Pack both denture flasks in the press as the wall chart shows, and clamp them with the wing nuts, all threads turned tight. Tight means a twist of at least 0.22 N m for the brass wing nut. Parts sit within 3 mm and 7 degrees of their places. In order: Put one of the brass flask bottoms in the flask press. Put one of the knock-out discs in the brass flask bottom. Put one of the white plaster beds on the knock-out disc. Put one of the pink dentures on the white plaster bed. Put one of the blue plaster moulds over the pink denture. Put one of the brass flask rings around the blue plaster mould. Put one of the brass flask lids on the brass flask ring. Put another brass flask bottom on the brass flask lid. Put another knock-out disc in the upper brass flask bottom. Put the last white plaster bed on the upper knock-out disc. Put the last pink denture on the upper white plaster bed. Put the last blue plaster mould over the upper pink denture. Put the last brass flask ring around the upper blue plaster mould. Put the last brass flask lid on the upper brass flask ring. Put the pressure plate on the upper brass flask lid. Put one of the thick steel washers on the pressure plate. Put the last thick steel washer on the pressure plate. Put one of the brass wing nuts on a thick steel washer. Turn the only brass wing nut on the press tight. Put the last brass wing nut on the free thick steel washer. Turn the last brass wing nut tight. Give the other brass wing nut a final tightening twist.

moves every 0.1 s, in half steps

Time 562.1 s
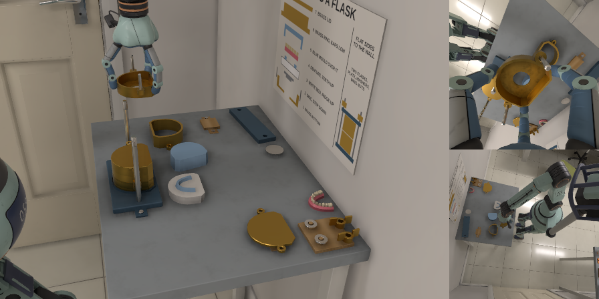C532 R458605490500600501596500529092t500445647i546527647m454527647e413483443

R561486407497502500500
R556494404497502500500
R544496401
R501498409499502498500
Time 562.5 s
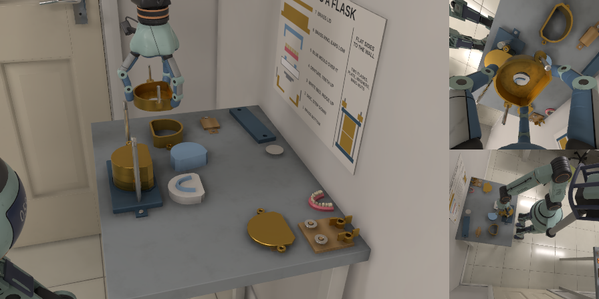C532 R470603469499600501596500528092t500445647i546527647m454527647e413482436

R460506422
R440540448
R442572472
R464580490
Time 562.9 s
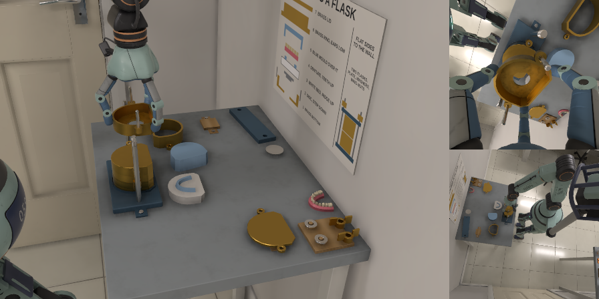C532 R459612457500600501596499527092t500445647i546527647m454527647e410481433

R485572497
R494550499
R497530500
R499512498
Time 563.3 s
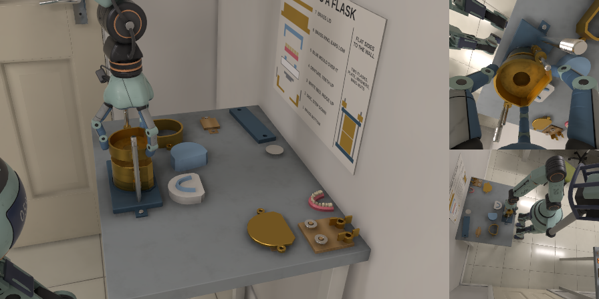C532 R457624456500600500596500527092t500445647i546527647m454527647e420485438

hold
hold
Ri474484495m526483495
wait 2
R501500502
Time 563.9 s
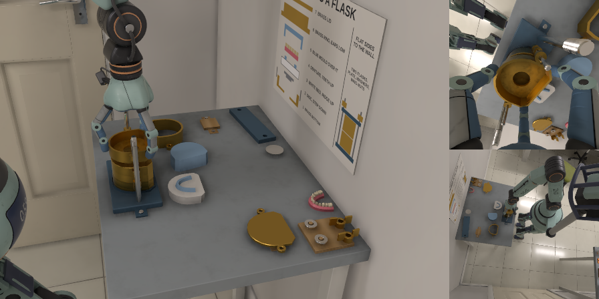C532 R457625456500600500596500527092t500444647i546527647m454526647e420485438

R501504502
R501506502498502501500
R501506502
R501504502
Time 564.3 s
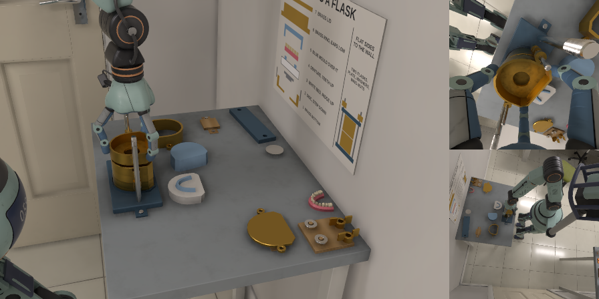C532 R457626456500600499596500526092t500444647i546527647m454526647e422486439

R500504500
R499506498
R500508500
R500508500
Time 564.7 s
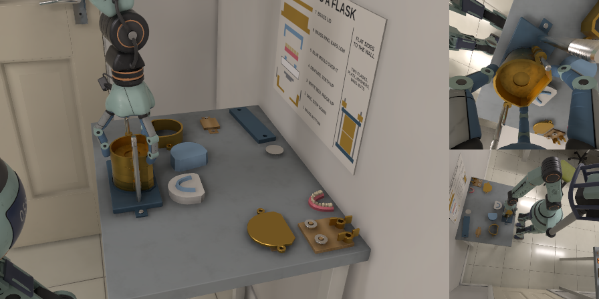C532 R457628456500600500596500526092t500444647i546527646m454526647e424487440

hold
R500498500i475483495
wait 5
R500502500t500511500i487491499m513492499
Rt500501500i500500501m500500501
Rt500498500i502501500m498501500
R500500500t500496500i503502500m497502500
R500494500t500493500i507504500m493504500
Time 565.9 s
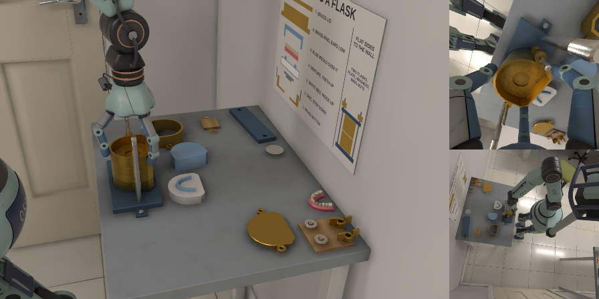C532 R457628456500600500596500526097t500442647i548528647m452528647e424487440

R500488500m494504500
R500478500t500498500
R499472498i501501500
R499472498
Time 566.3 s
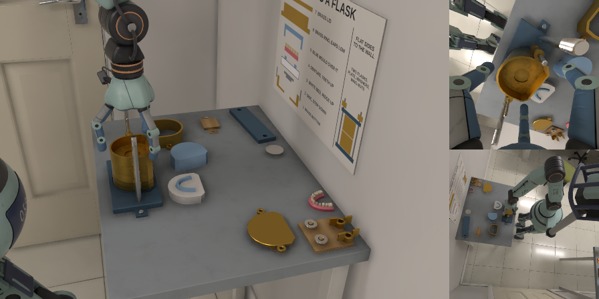C532 R457624456500600500596500527109t500437647i554531647m446531647e420485438

R500478500
R501486502
R500492500
hold
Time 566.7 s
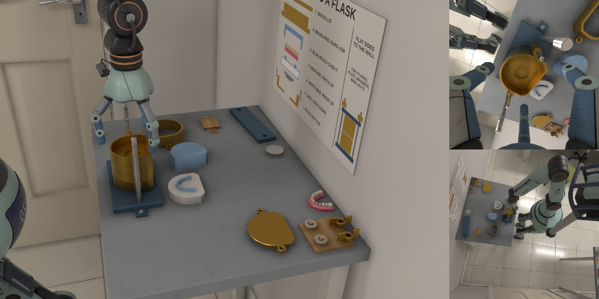C532 R457620456500600500596500526109t500437647i554531647m446531647e417483436

hold
hold
R515488509t500513500i491495500m509495500
R534480517
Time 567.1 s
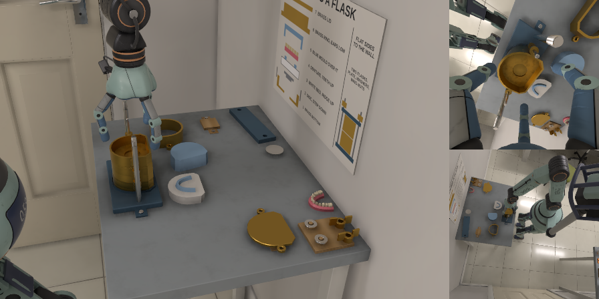C532 R460618458500600500596500526098t500444647i550529647m450529647e416483436

R558488528502498499500i491495500m509494500
R582502539t500504500i491494500m510494500
R596514546t500502500i490494500m510494500
R600522548t500503500i490494500m510494500
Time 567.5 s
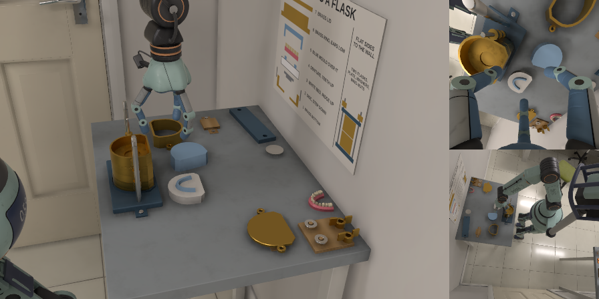C532 R478619466500600500596500527076t500451647i539522647m461522647e426488441

R600526548500500497500t500510500i491495500m505497500
R600528548502500496500t500512500i495497500m505497500
R597530548t500502499i496498499m504498499
R600532548t500507498i487493496m514492496
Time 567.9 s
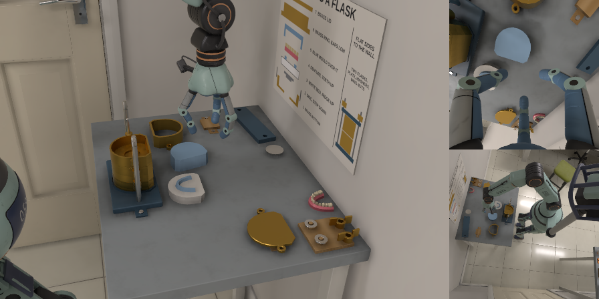C532 R499626477501600500596499527060t500459647i531518647m468518647e441500448

R600532548502500496500t500505499i495497499m505498499
R599532546t500512498i490494497m510495497
R597534548t500500501i506503502m495503502
R597536548
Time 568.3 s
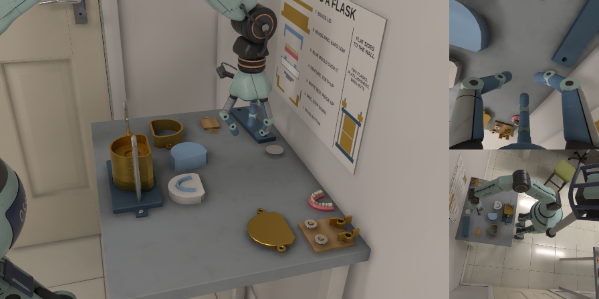C532 R521633487501600501596498527046t500467646i526515646m474516645e454518455

R584536541502500496500
R566534531
R538526518
R516522507i501501500
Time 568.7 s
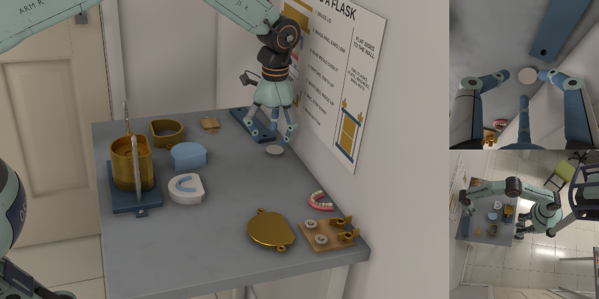C532 R533640493503600501596497527055t500464647i531518647m469518647e462534459

R504512502
Rm499500500
R500500500
hold
hold
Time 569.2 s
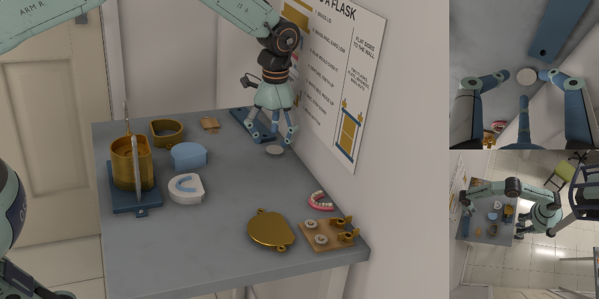C532 R533641493503600502596497527056t500464647i531518647m469518647e463535459

R508510501t500505500i495497500m505497500
R513522500497500500500
R510528500t500505500i495497500
R504528502t500505500i495497500m505497500
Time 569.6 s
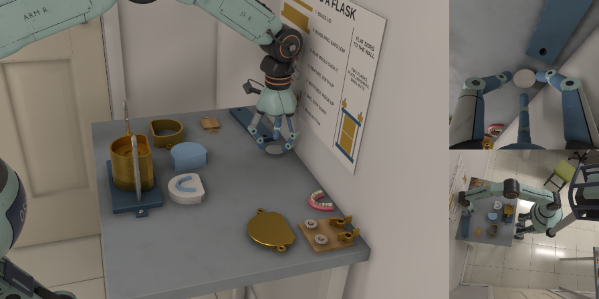C532 R535645493503600500596497527045t500469647i527515647m473515647e464540460

R500520500t500505500i495497500m505497500
R500510500t500505500i495497500m505497500
Rt500505500i495497500m505497500
Rt500505500i495497500m505497500
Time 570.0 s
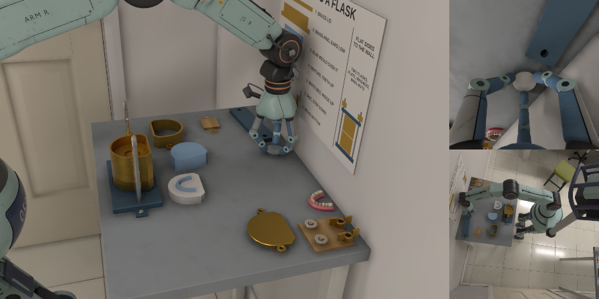C532 R535647493503600500596497527034t500475647i522512647m478512647e465542460

Rt500499500i500500499m505497500
Rt500499500m506497500
R500504500t500503499i496498498m504498498
Rt500508498i491495497m507496496
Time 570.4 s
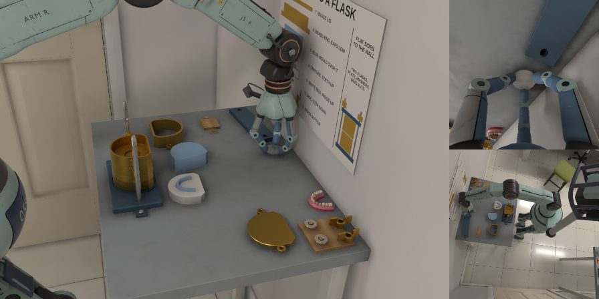C532 R535647493504600500596496527029t500477646i521512646m482510647e465541460

Rt500510496i487493495m510494494
Rt500508497
Ri487492495
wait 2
R492484496
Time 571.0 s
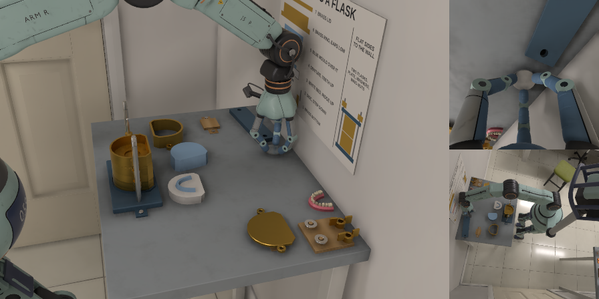C532 R535647493503600501596497527028t500478646i520512647m481510647e465542460

R478464489
R449454474
R420454461500498500500t500505498i491495496m508496496
R404454454t500506498i490494496
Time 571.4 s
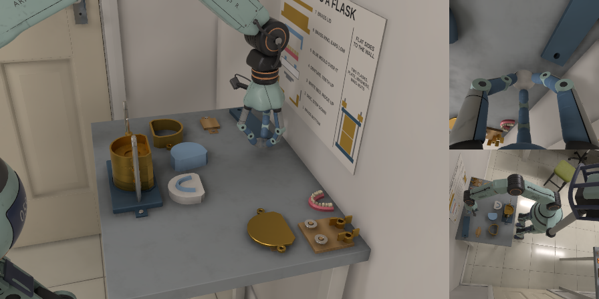C532 R525638488504600501596496528028t500478646i520511647m481510647e458525457

R397456452t500507498i489494495m509495496
R393458450t500508497i488493494m510495495
R390460449i488493494m511494495
R393462450500498503500t500509496
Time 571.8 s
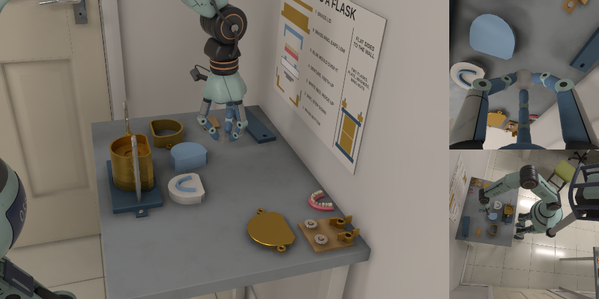C532 R502629477504600501596495528028t500477647i520511647m481510646e444504450

R392462448
R393462450
R392464448
R392468448
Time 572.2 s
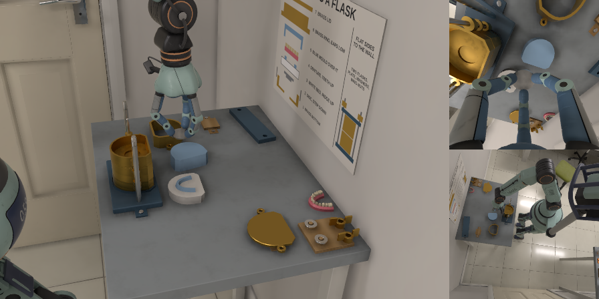C532 R478621466504600501596496529028t500478646i520511647m481510646e428489442

R396474450
R407490457501498502500
R424506466
R455516479t500507497i489494495m509495496
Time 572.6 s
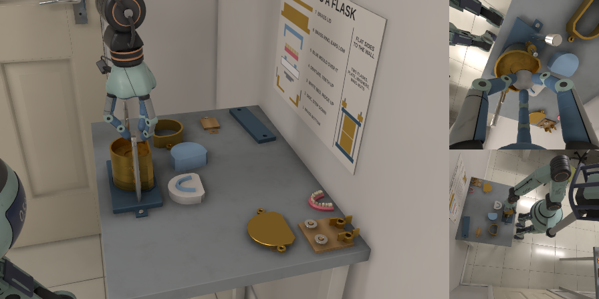C532 R458619457504600502595495530028t500478646i520511647m481510646e414482435

R484520493i491494496m508496497
R499516498t500506498i491495496
R500506500498500501500
hold
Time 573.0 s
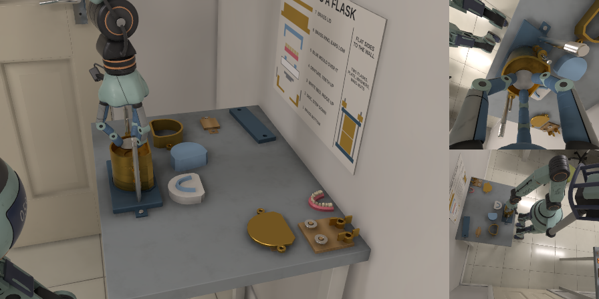C532 R456622456503600501595496530028t500478646i520512647m481510647e416483436

hold
hold
hold
R503504500
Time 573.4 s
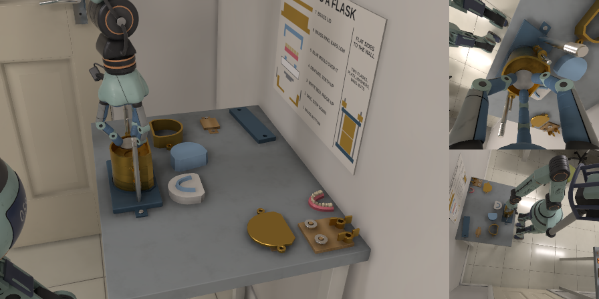C532 R456622456503600501595496530028t500478647i520512647m481510647e416483436

R504508502500502500500
R504510502
R503512500
R500512500
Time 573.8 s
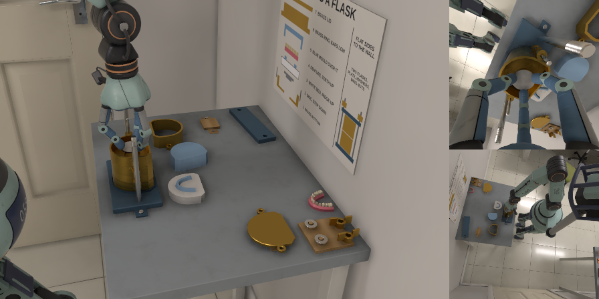C532 R457624456503600501596497529028t500478647i519512647m481510647e418484437

R500510500
R500510500
R500510500
R500508500
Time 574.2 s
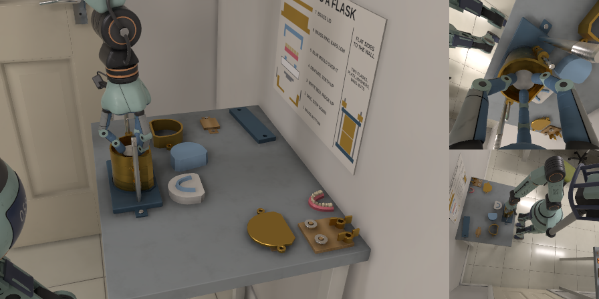C532 R457626456503600501596497529028t500478647i519512647m481510647e420485438

R500506500
R500504500
R500504500
hold
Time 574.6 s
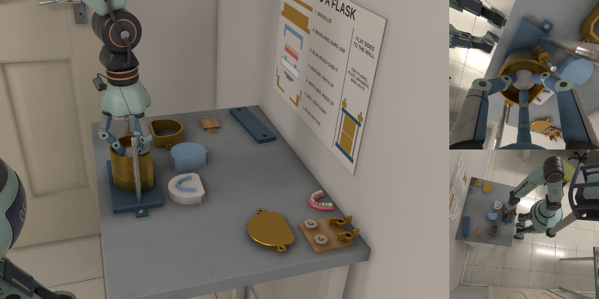C532 R457627456503600501596497529028t500478647i519512647m481510647e421486438

R498502501
hold
R499502498
R502504499
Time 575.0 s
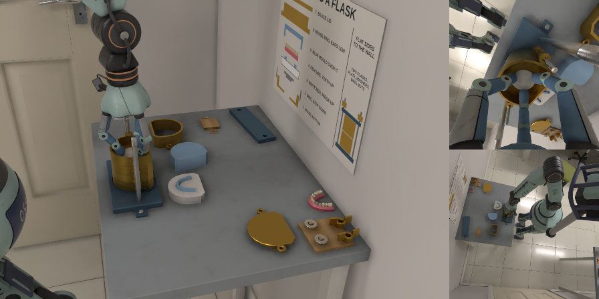C532 R456628456503600501596496529028t500478647i519512647m481510647e422486439

hold
R500506500
R500508500t500507497i490494495m509495495
R500500500t500508497i489493495m511494495
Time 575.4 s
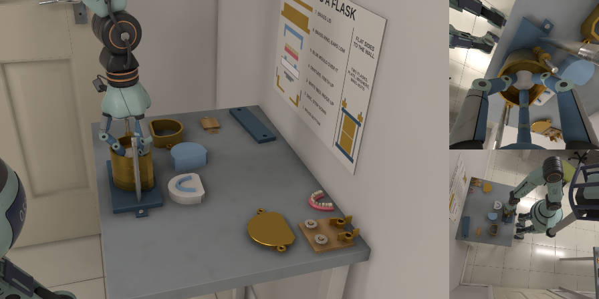C532 R456628456503600501596497529028t500478646i519512647m481511647e422486439

Ri488492494m511494494
hold
R500500500
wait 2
R500502500m511494495
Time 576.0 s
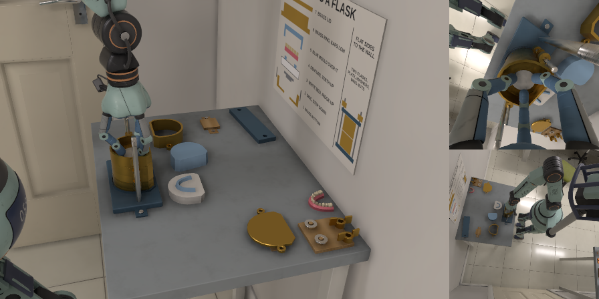C532 R457628456503600501596497529028t500478646i520512647m481510647e422486439

Rt500505498i492495496m507496497
Rt500500499i499499499m500500499
R500498500t500496500i503501499m496502500
R500492500m496503500
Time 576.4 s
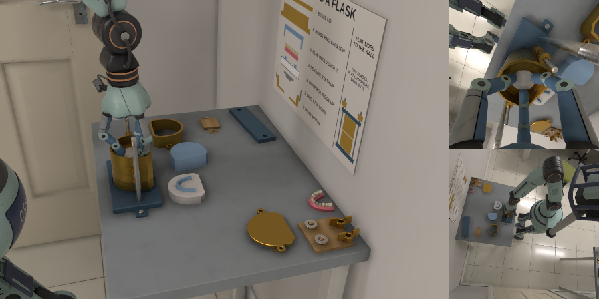C532 R457628456503600501596497529029t500477646i520512646m481511646e422486439

R500482500t500496501i504502500
R500470500i502501500
R500460500t500499500
R500462500
